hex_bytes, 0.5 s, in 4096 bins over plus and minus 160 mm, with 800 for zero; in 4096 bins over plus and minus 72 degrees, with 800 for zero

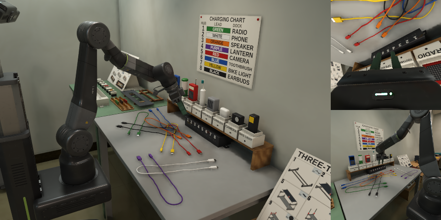R 98 466 1216, 46 88 -3, 5 0 100, 28. Base. Camera 610, 0 36 93, 100 -1 0

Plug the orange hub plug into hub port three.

8CA819B389B17F7B2FBF3800800800
